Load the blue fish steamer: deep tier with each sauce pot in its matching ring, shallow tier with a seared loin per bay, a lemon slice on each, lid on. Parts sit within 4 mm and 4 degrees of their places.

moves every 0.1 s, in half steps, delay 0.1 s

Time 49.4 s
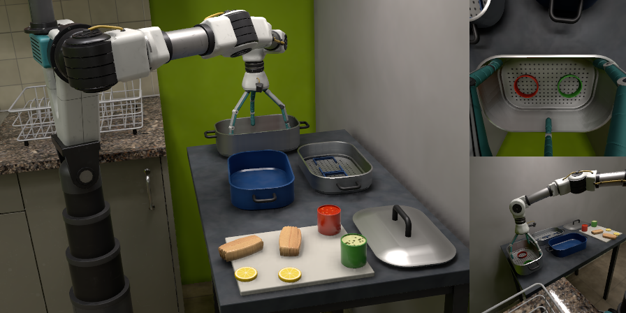C521 R510652700500600500407500538175t500393691i593554691m422547696e496558615

R498416472500484500500m445527465
R500412455500474500500
R500418436502466501500i543515469
R500436426502458501500
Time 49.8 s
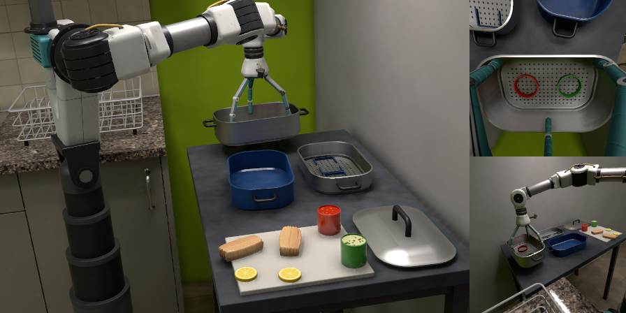C521 R510638694500600500403500526175t500392690i593554691m422547696e502547606

R501456419500454500500m445527465
R500474418499452502500i543516469
R500486418499452502500
R501492416499452502500e531484424
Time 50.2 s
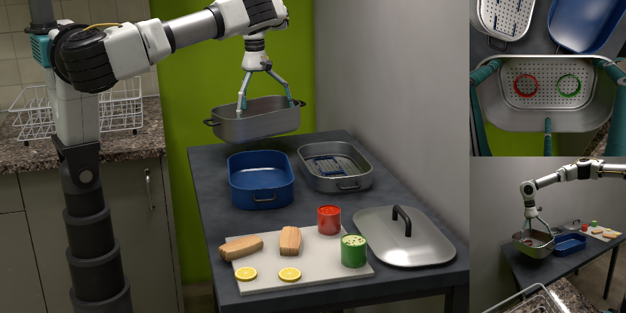C521 R511633682500600500400500502175t500392690i592553691m421546696e507542596

R501494416500452500500
R501494416499452502500
R500494418499452502500
R501494416499454502500
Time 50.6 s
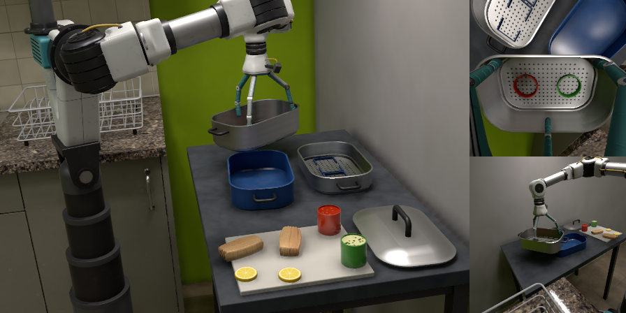C521 R512633668500600500403500474175t500392690i592553691m421546696e513539583

R501494416500454500500
R499494415500452500500
R500494418499452502500
R500494418499452502500
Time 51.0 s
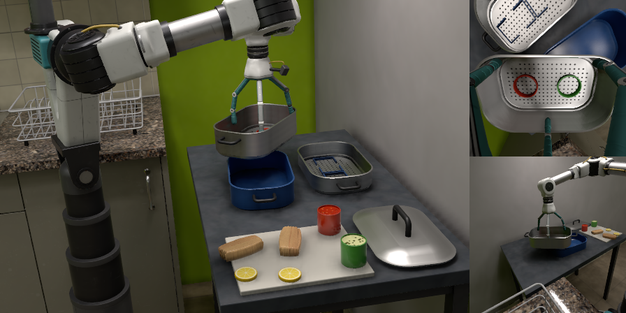C521 R512633654500600500414500449175t500392690i592553691m421546696e516538569

R500494418499452502500
R501494416500452500500m445527464
R501494416499454502500e502500415
R501494419499454502500e499500415
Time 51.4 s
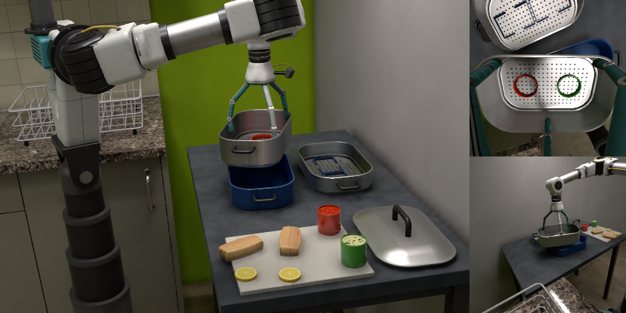C521 R513633640499600500432500427175t500391690i592553691m421545696e518539555

R500498426499458502500e497502424
R500504436500464500500
R498510453500474500500
R498512472500484500500
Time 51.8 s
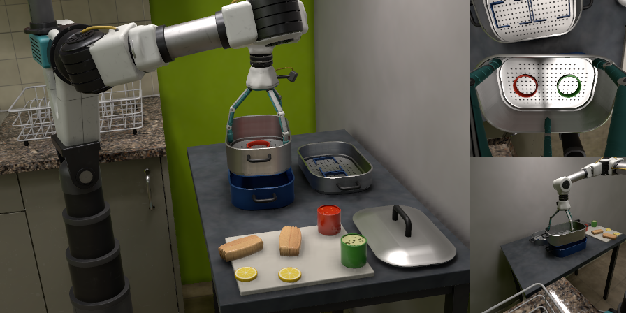C521 R513634627499600500453500412175t500391690i592553691m421545696e517539541

R498512487499492502500
R497508497
hold
hold
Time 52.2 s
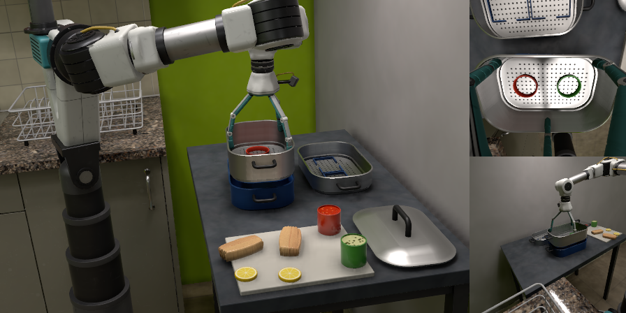C521 R513636625499600500456499410175t500391690i592553691m421545696e517541539

hold
hold
hold
Rm446528465
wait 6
R496498502
R494504500498502499500
R493516502
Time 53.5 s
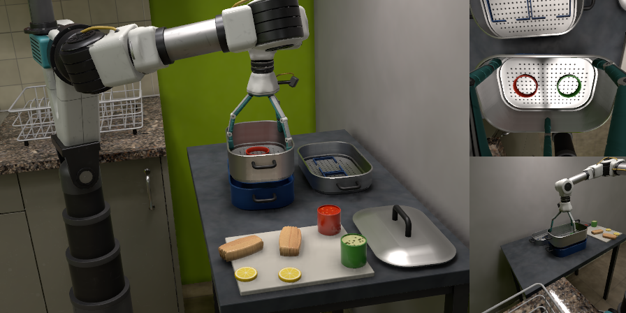C521 R513636625499600500456499410175t500391690i592553691m421545696e517541540

R493526502
R494526500
R497518500t500487495i528510484m472515491
R497508500t500500502i513506493m485508498
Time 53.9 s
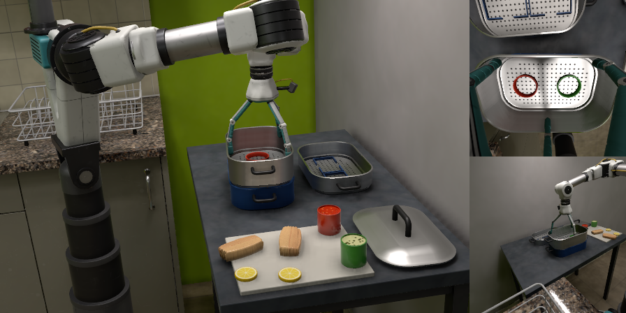C521 R513641625499600499455499411175t500391690i592553691m421545697e518543541

R496502502t500506506i509505496m489506500
Rt500508502i490494504m525485504
Rt500524505i469480510m533480507
Rt500538506i448469511m566461496
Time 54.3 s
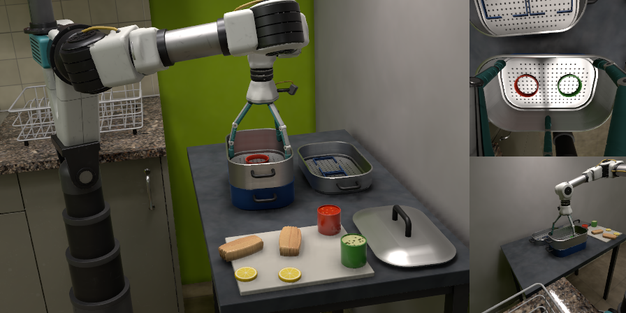C521 R513642625499600500455499411174t500400695i588551693m433539702e518543541

Rt500551508i440465507
Rt500500501i509505499m470517495
Rt500481498
hold
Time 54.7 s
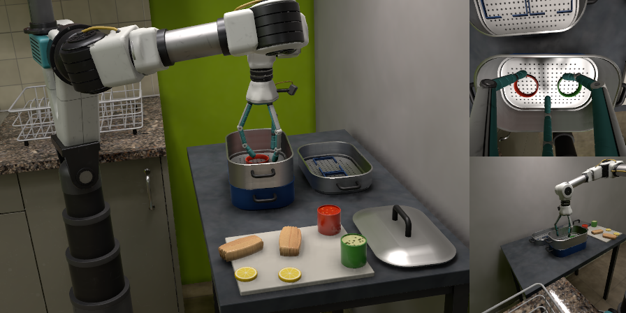C521 R513642625499600499455499411129t500424701i560535702m442533702e518543541

Rt500494499
hold
R497496500
R497492500
R497482500
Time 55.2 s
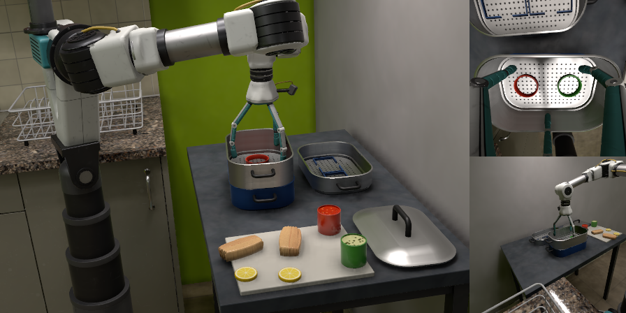C521 R513642625499600499455499411150t500418700i570540699m430540700e518543541

R497464500
R500446494
R506436478
R515440455t500504500i496497500m503498500
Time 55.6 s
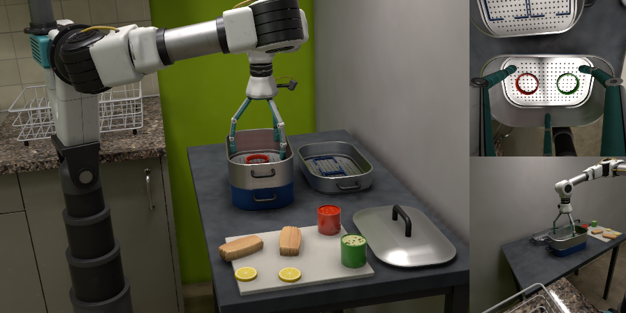C521 R513637625499600499455499411150t500418700i570540699m430540700e517541540

R527456426500502500500t500509500i491495500m508495500
R537476399t500511500i489494500m510494500
R545488383500504500500t500511500i489494500m510495500e467510382
R546496376t500511500i489494500m510495500e460512378
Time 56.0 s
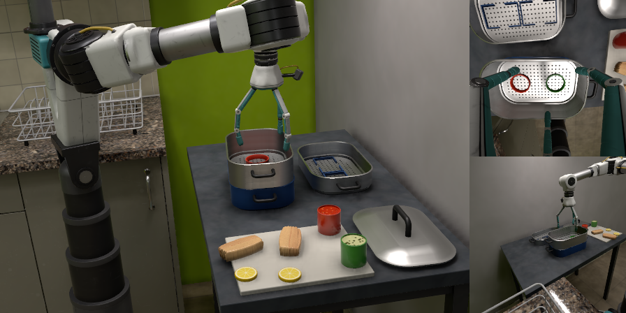C521 R517629615499600500454499411131t500427700i561535699m437536700e515539528

R548498375t500511500i489494500m510494500
R548500375498502499500t500511500i489494500m510494500
R546506373498504499500t500511500i489494500m510494500
R546510373t500511500i489494500m510494500
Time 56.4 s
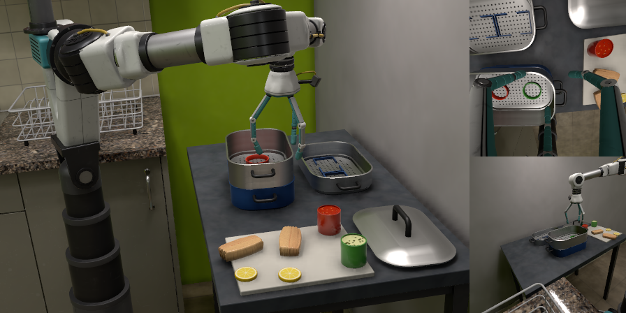C521 R525629594499600500453500412101t500442700i548528699m450529700e508542508

R548514375t500512500i496497500m510494500
R548518375498502499500t500505500i496497500m504498500e442528418
R546524376498504499500i499499500
R546526376t500505499i491495499m507496499
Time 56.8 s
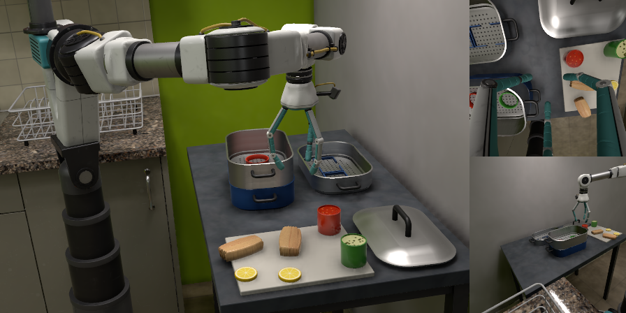C521 R534632573499600500452500413077t500456700i539522699m461522700e498547492

R546526376t500501500i499500500m501499500
R546526376500502500500t500504500i496498500m505497500
R546526376498504499500t500499500i503502501m498501500
R546526376
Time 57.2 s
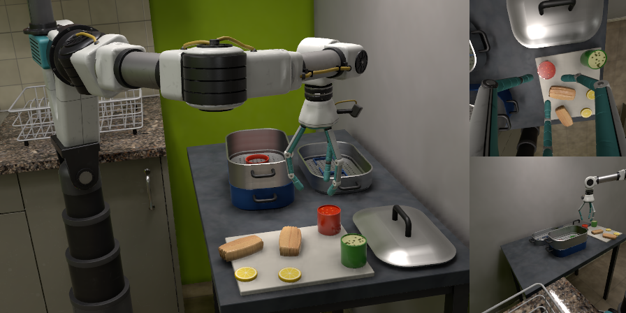C521 R542636552499600500450500413070t500458700i534520699m464520699e489552482

R546526379498504499500t500499500
R544526385
R537528399
R527526423
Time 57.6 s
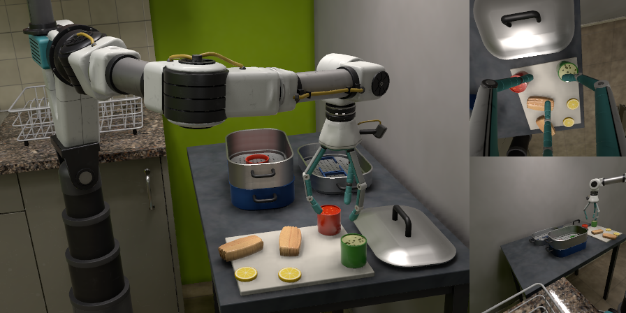C521 R550641531499600500448500414072t500457699i536521700m463521699e482556475

R516526451
R508520475500502497500
R502514491
hold
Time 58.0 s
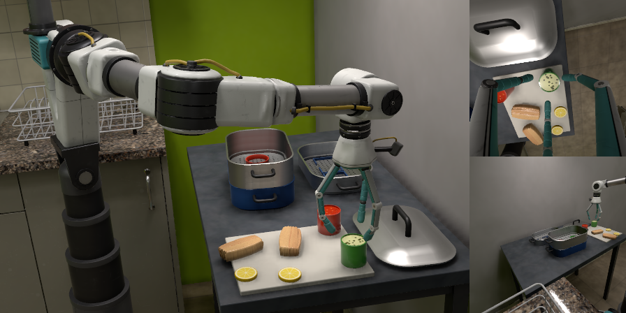C521 R554646521499600500448500415072t500458699i536521700m463521699e480558474

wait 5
R497496503
hold
hold
hold
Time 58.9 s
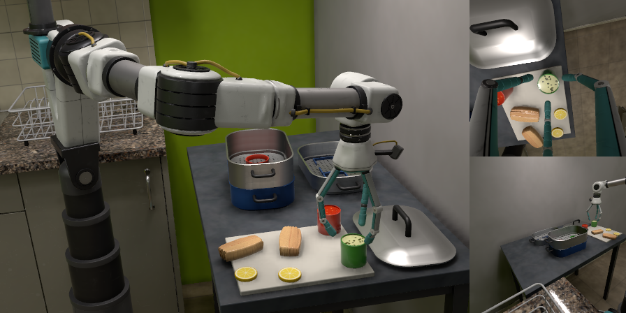C521 R555647521500600500447500415072t500458699i536521700m463521699e480558474

R496502502
R496510502500498500500
R496524502
R497534500
R497530500
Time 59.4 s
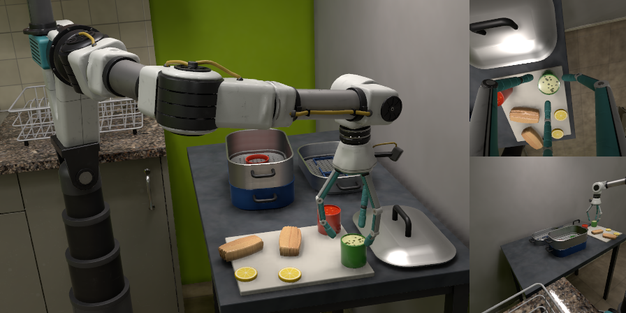C521 R555649521500600500448500415072t500458699i536521700m463521699e480558474

R497520500t500503500i497498500m502499500
R496508502t500508500i493496500m507496500
R496504502t500512500i489494500m510494500
Rt500512500i489494500m510494500
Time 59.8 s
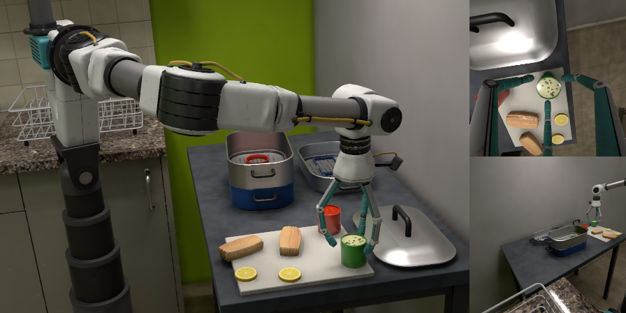C521 R555653521500600500448500415065t500461700i533519700m466520699e481558475

Rt500501500i498499500m501499500
Rt500502499i494497498m505498499
Rt500507497i489493496m512494497
Rt500511497i485491495m515492496
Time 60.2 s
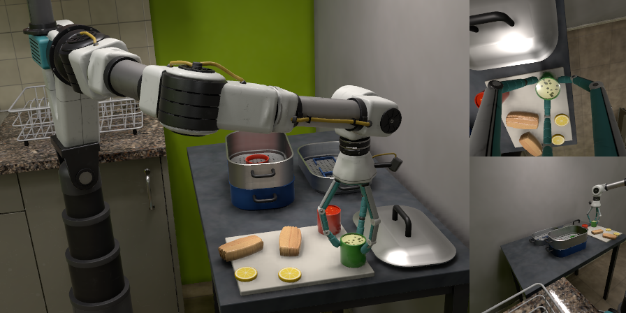C521 R554654521500600500448500415051t500469699i527515699m471516699e481558475

Ri486492496
Rt500509498i486493496
R496492502
R495482506
R490466515
R483450532
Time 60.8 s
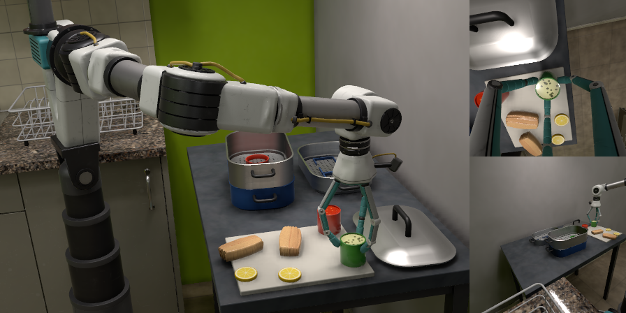C521 R554654521500600500448500415049t500470698i526515699m472515699e481558474

R470434556
R459426578
R449422596e516482512
R443426606
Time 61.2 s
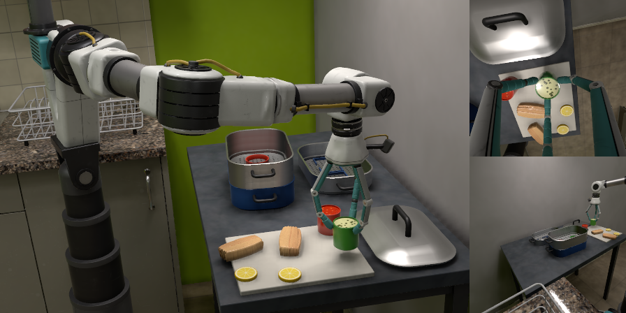C521 R551645528500600500448500415049t500470698i526514699m472516699e481557474

R440430612
R439438616i486494497m514491496
R438444618
R436446619
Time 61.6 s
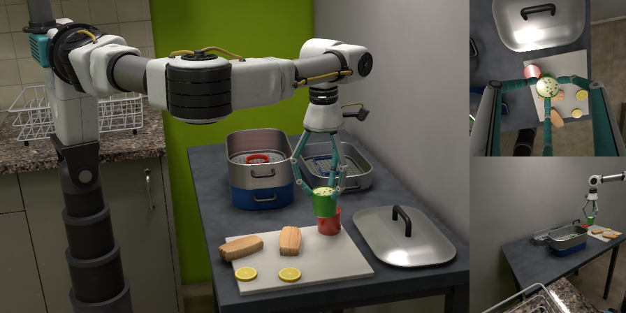C521 R541632549501600500448500415049t500470698i526514699m472516699e487553480

R436448619e546458551
R436450619e550450559
R436454619
R435462621
